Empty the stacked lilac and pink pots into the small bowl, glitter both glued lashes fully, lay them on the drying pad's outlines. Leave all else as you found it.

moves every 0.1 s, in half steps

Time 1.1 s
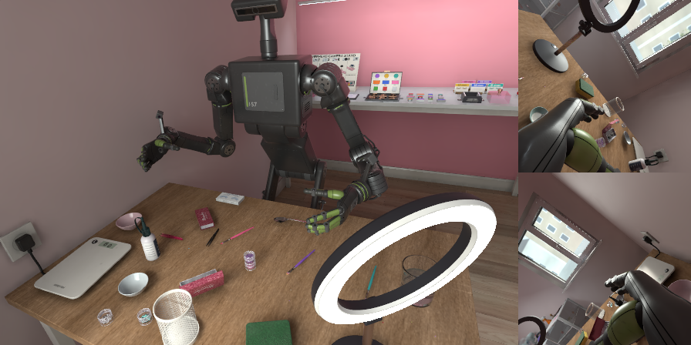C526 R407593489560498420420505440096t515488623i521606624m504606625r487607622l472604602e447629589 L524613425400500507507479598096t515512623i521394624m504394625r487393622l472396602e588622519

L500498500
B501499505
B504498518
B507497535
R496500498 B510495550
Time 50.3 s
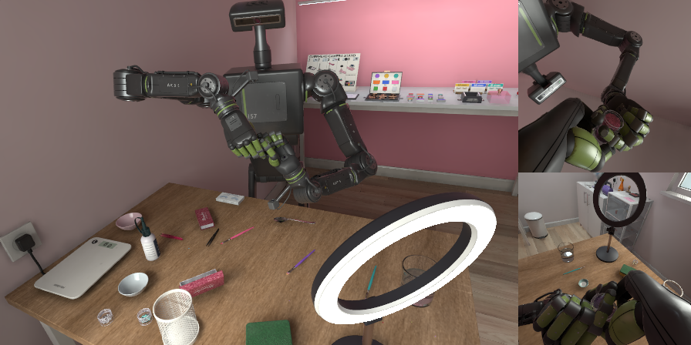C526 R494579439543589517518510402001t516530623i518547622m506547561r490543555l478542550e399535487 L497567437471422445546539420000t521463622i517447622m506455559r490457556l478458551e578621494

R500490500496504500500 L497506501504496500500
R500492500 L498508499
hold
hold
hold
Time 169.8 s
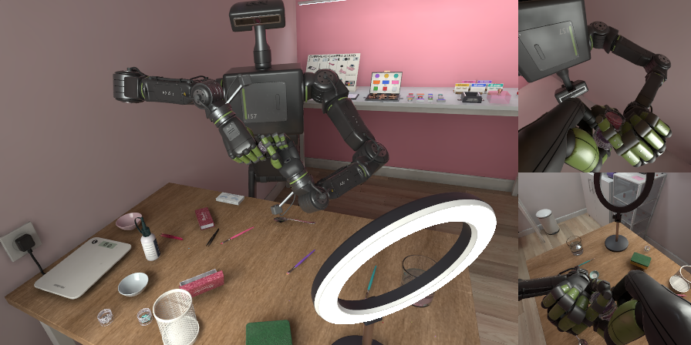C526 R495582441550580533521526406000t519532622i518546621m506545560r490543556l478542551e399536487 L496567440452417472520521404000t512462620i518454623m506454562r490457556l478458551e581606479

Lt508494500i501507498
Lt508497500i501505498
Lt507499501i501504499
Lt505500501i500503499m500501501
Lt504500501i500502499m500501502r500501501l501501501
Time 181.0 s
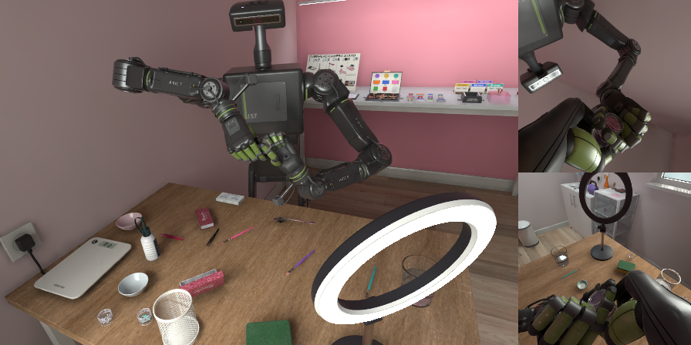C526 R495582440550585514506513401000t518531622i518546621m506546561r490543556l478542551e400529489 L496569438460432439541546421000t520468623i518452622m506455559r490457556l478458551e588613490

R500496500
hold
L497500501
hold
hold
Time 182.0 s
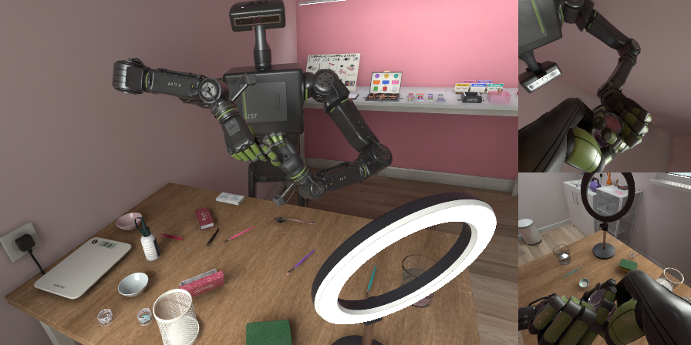C526 R495582440551585517508515401000t518531622i518546622m506546561r490543556l478542551e399530489 L496569438459432439541546421000t520468623i518452622m506455559r490457556l478458551e589613490

R501496503509488499500t498513497i501491496
R501496503510490497500t497510499i501493498
R502496505508490497500t497508499i501495498
R502496505507490499500t498506499i501496498m500499502
R503496503507490499500t498505499i501496498r500500501l500500501
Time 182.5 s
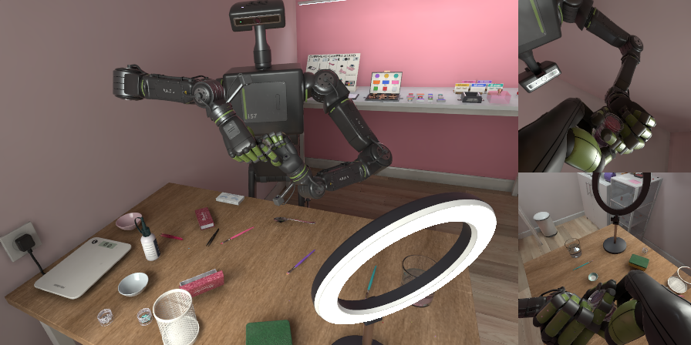C526 R495582441550580532520525405004t518529624i517550624m506546561r489543555l478542550e399535487 L496569438460433438541547422000t519468623i518452622m506454560r490457556l478458551e589613490

R506494502507490499500t497503499i500497499m500498503r500500502l501499502
R505494504509488499500t497502500m500498504r500499503
R505494504509488499500i500497500m500498505l501499502e510504491
R507494505507490499500i500497500m500499505r500499502l501499502
R507492505507490499500m500499505r500499502l500499502
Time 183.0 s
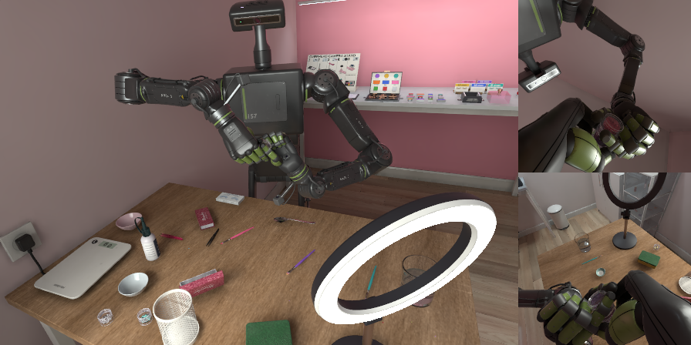C526 R495581441549577542528531409007t516527624i516553625m506545563r490542558l478541553e400537485 L496569437460433438542547422000t519468623i518452622m506454560r490457556l478458551e589613491

R507492505507488499500t499503499i501495498r500499502l500499502
R509492504510488497500m501500505r500500502
R509492506510488497500i501495498l501500501
R507494505508488497500r500500501l501500501
R507492505505490498500m500499504
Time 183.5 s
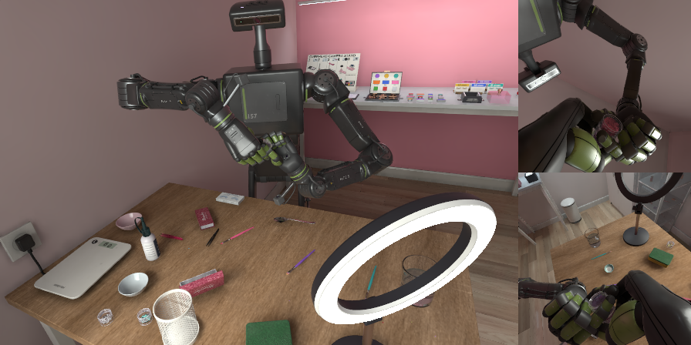C526 R496580441546571553539538416008t515526624i516554625m507544566r490541561l479540555e403541482 L496569437460433438542547422000t518468623i518452622m506454560r490457556l478458551e589613491

R506494507504494500500t501504500
hold
hold
Rr500500501
hold
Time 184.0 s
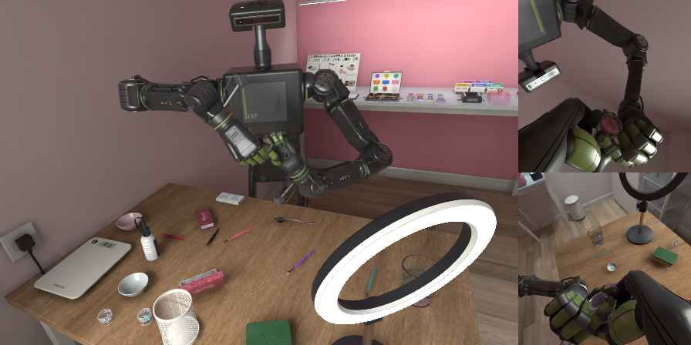C526 R496580441545570556541539418008t515525625i516554625m506544568r490541562l479540556e404542481 L496569438460433438542547422000t518468623i518452622m506454560r490457556l478458551e589613491

hold
hold
hold
hold
hold
hold
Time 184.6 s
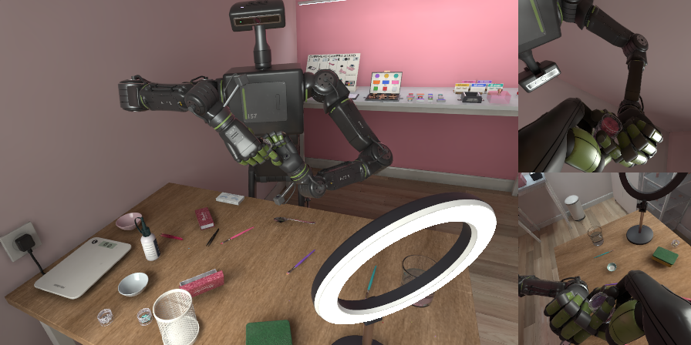C526 R496580441545570556541539418008t515525625i516554625m506544568r490541562l479540556e404542481 L496569438460433438542547422000t518468623i518452622m506454560r490457556l478458551e589613491

Rm500500502
hold
hold
hold
R502494505t501504499i500497499
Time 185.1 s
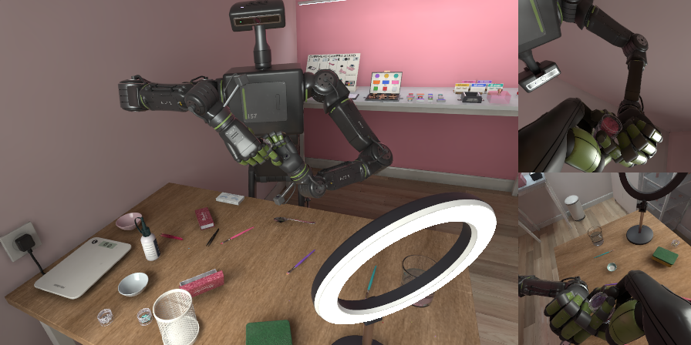C526 R496580441545570556541539418009t515525625i516554625m506544568r490541562l479540556e404542481 L496569438460433438542547422000t518468623i518453622m506454560r490457556l478458551e589613491

R503494503t500501500i500499500m500500501
R501494503t500499500i500501500
R499492502t500496500i500503500
R500490500t500495500i499506500
R498490499t500488499i499518499m500500502r500500502l500500502
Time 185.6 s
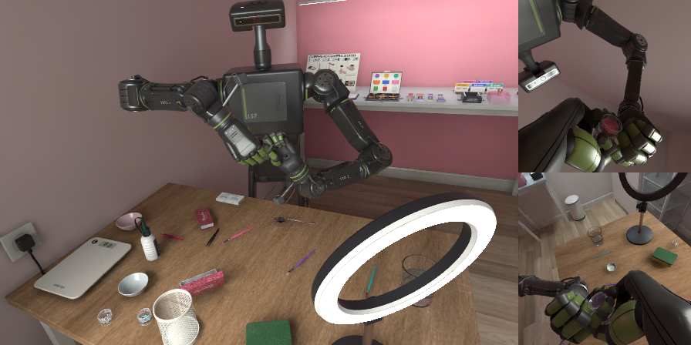C526 R496579441544570556541540418014t514522625i516558626m506544569r490541562l479540556e404542481 L496569437460433438542547422000t518468623i518453622m506454560r490457556l478458551e589613491

R498492499t501489499i499520498m500500503
R498492499i500519498r500500502
Ri500511498m500500502r500500502l500500502
Rt502498500m500499503 Lt501468486i505526484l500500499
Rt503499500i500501501r500499501 Lt500469487i505525485
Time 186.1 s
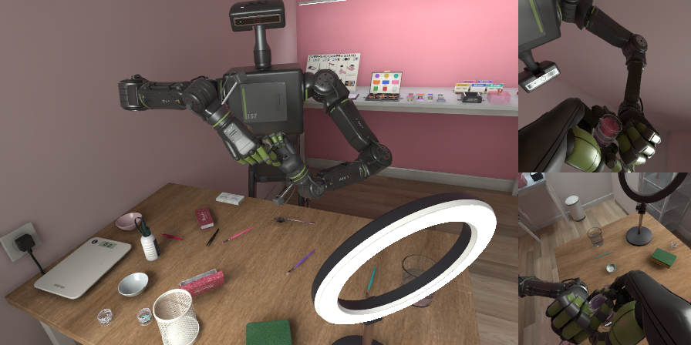C526 R495578440544570556541539418034t513513624i515580623m506544573r490541565l478539559e404541481 L496570437460433438542547422000t519468623i518453622m506454560r490457556l478458551e589613491

Rt503500500i500496502r500499501l501500501 Lt500473490i504522488
Rt503501500i500492502 Lt500471488i505524486
Rt503502500i500492501 Lt501467486i506528483
Ri500493500 Lt501463482i507531479
Rt504502500i501494500 Lt502462481i508533477
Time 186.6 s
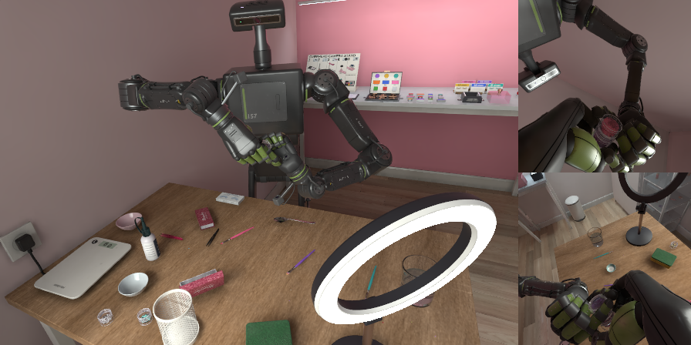C526 R495578440544570556541539418030t514514624i515575625m506543574r490540566l479539560e404541481 L496570437460433438542547422000t519468623i518452623m506454560r490457556l478458550e589613491

Rt504502501 Li507532478
Rt504503501
Rt503503501
Rt503503500i500497500
hold
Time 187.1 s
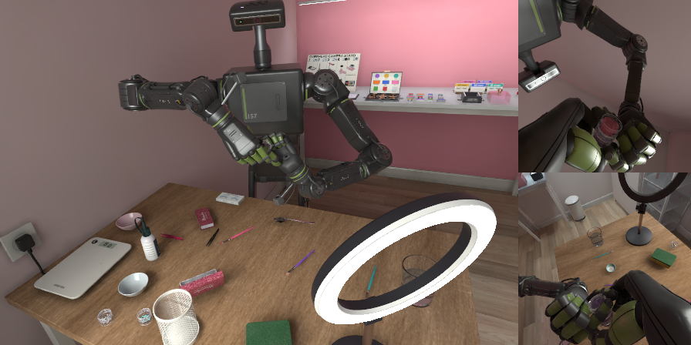C526 R495578440544570556541539418027t515515625i515572626m506543574r490540566l479539560e404541481 L496570437460433438542547422000t520468622i518453622m506454560r490457556l478458550e589613491

hold
Rt503503500
Ri501497499
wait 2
Rt502503499
Ri500498500
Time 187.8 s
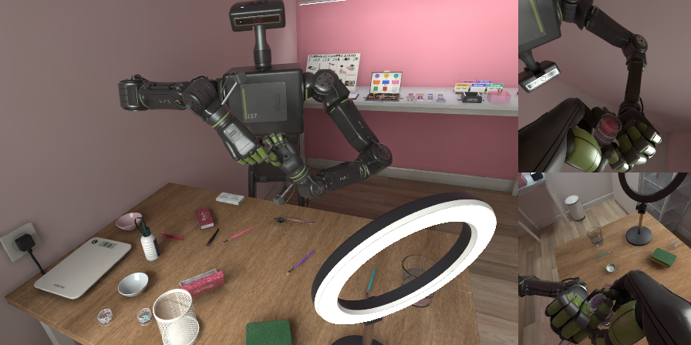C526 R495578440544570556541539418025t515517624i515571625m506543574r490540566l479539560e404541481 L496570437459433438542547422000t520468622i518453622m506454560r490457556l478458550e589613491

hold
Ri500499500
hold
Rt502502500
hold
hold
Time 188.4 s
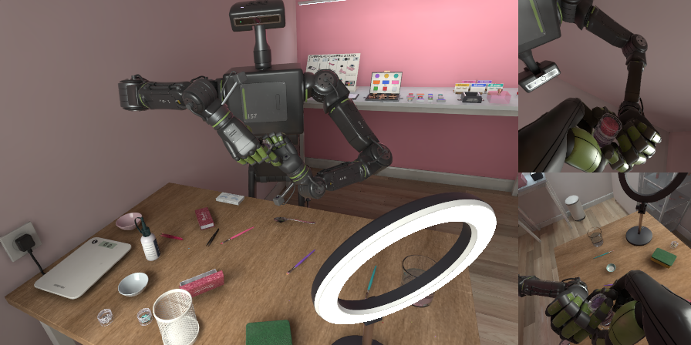C526 R495578440544570556541539418026t515517624i515572625m506543574r490540566l479539560e404541481 L496570437460433438542547422000t520468622i518453622m506454560r490457556l478458550e589613491

hold
R499496502504508502500t503502501
R499494502508514501500
R497492503508518501500
R497492503508518501500
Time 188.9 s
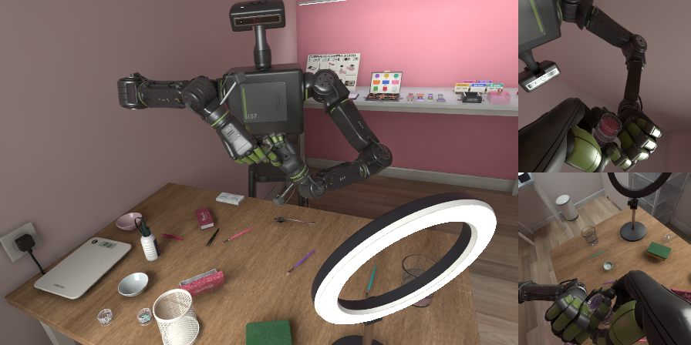C526 R495578440548568555534543417025t513517625i515571625m506543574r490540566l479539560e403540482 L496569437460433438542547422000t521468622i518453622m506454560r490457556l478458550e589613491

R499492502i500501500
R502494501502504501500t505501500
Rt506500500
hold
Rt505508500i500495500
R504494502501502498500t503507500
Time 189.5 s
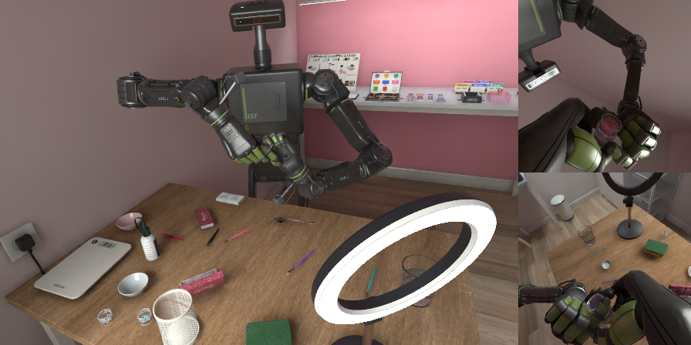C526 R495577440550567554530545416022t512519625i515570625m506543574r490540566l479539560e403539483 L496569437459433438542547422000t521468622i518453622m506454560r490457556l478458550e589613490

R506492502i500495500
R506494502t503507500i500495500
R506496502t504507500i500495500
R505500504t504508500i500494500
R507502505t505509500i501494500
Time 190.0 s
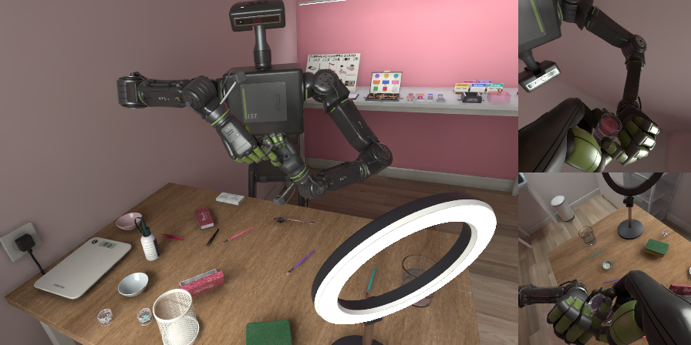C526 R495577441551567554530545416015t510523625i515565626m507543574r490540566l479539560e403540483 L496570437459433438542547422000t521468622i518453622m506454560r490457556l478458550e589613490

R506502507t505509500i501493500
R508502507t505509499i501492499
R508502507t504510499i500497499
R508502507t505507498i501493498
R508502507t505511498i502489497m500500498r500500498l500500498
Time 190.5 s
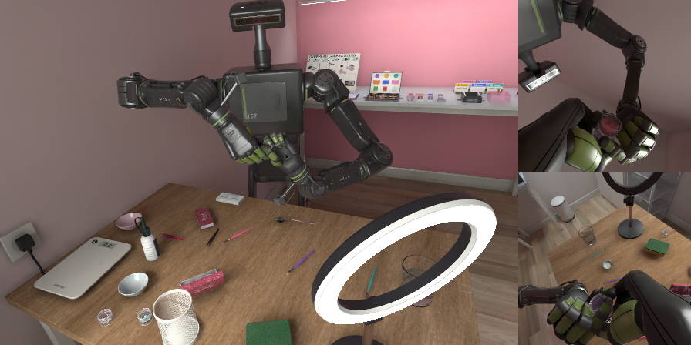C526 R496578441552566554529545416011t511527625i515562626m506543574r490540566l479539560e403540483 L496570438459433438542547422000t521468622i518453622m506454560r490457556l478458550e589613491

R508502507t505515497i502485496m500500497r500500497
Rt505516497m500500497l501500497
Ri502487496m500500497r500500497
Rm500500497r500500497l501501497
R506500507m500500497r500500497
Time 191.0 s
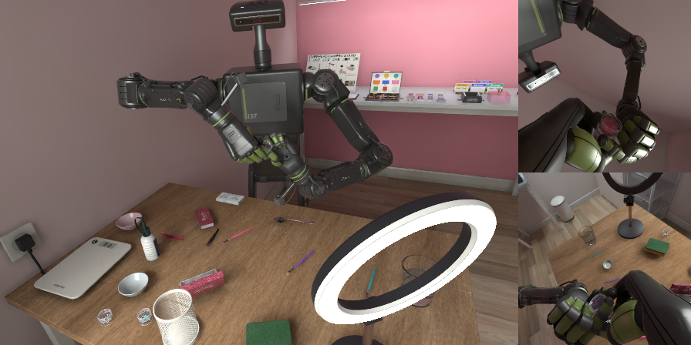C526 R496578441552566554529546416009t511528625i515560626m507544570r490540562l479540556e403540483 L496570438459433438542547422000t520468622i518453622m506454560r490457556l478458550e589613491

Rt505514496m500500497r500500497l500500498
Rm500500497r500500497l500500498
hold
Rt506526492i505476490m500500497r500501498l500501498
Rt508539483i508463480m500501498
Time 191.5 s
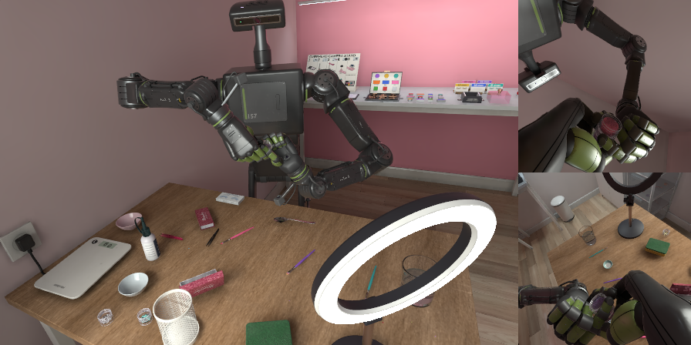C526 R496578441552566554529546416007t511530624i515559625m507544565r490540558l479541553e403540483 L496570438459433438542547422000t520468622i518453622m506454560r490457556l478458550e589613491

Rt509544478i509459475m500501498
Rm500501498r500501499l500501499
Rt508540479
Rt508538480
Rr499501499l500500499
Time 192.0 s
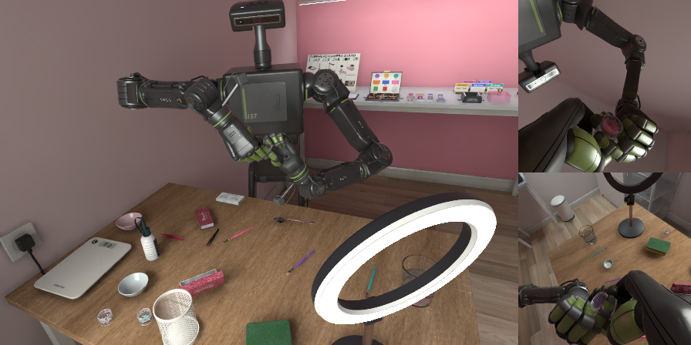C526 R496579442552566554529546416002t511534623i516557624m507545563r490541557l478542551e403540483 L496570437460433438542547422000t519468622i518453622m506454560r490457556l478458550e589613491

hold
hold
hold
Rt503516494i503480490l501500500
Rt498483500i499508500
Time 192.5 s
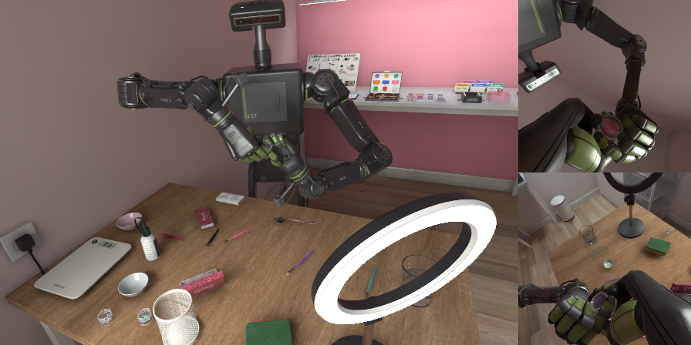C526 R496579442552566554529546416002t511533623i518556624m507545563r490542556l478542551e403540483 L496570437460433438542547422000t519468622i518453622m506454560r490457556l478458550e589613491

Rt498481500i497508500
Rt497483499i496508499
Rt499489500i497509499
Rt502499501i500503501
R503498503500500500500t503502502i503498502
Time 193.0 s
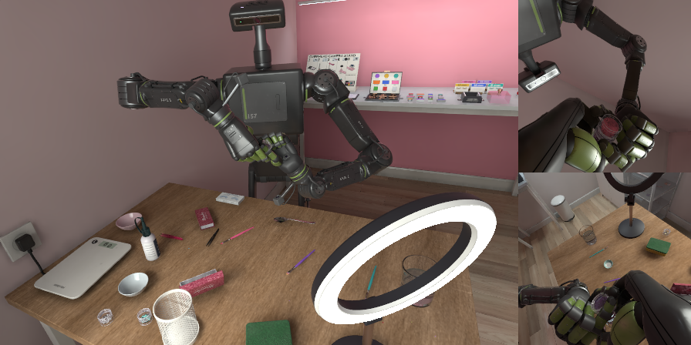C526 R496579442551566554530546416021t507519622i516566624m507545563r490542556l478542551e403540482 L496570437459433438542547422000t520468622i518453622m506454560r490457556l478458550e589613491

Ri504494501
Ri504496501
R503496503
Rt502500501
Ri502497500
hold
R507496503497498501500
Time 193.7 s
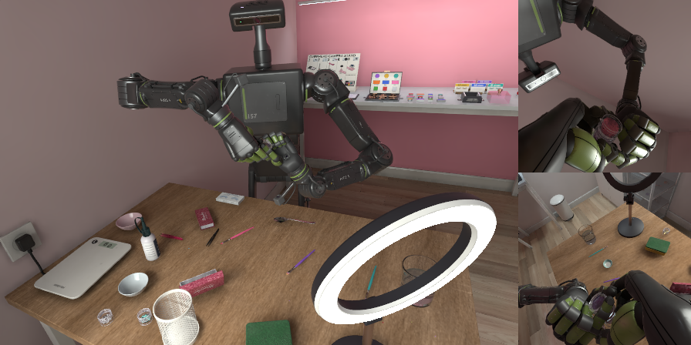C526 R496579442551566554529546416019t509520624i520563626m507545563r490542556l478542551e403540482 L496569438459433438542547422000t519468622i518453622m506454560r490457556l478458550e589613491

R510496502497496501500
R512496503497494501500e510492496
R511496505496494500500
R511496505
hold
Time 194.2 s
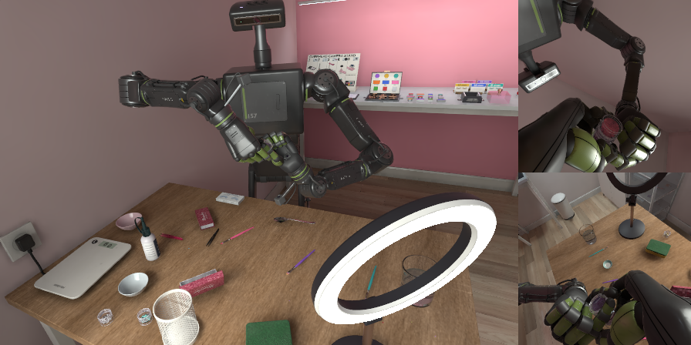C526 R497579441549568554530545416019t509519624i520561625m507545563r490542556l478542551e404539482 L496569438459433438542547422000t518469622i518453622m506454560r490457556l478458550e590612491

hold
hold
hold
Rt505503500i501500500m500499503r500499502l501499502
Rt507507500i496497500m499498511r500498510l500497509
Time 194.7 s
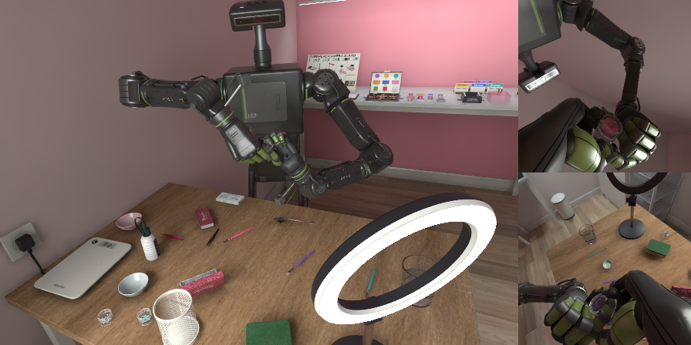C526 R497579441549568554530545416019t509519624i520561625m507545564r490542557l479541551e404539482 L496569438459433438542546422000t518469622i518453622m506454560r490457556l478458550e590612491

Rt506507500
Ri497496500l500499506
Rt505506500i500494499m500501505
Rt505506500i501493499
Rt505501500
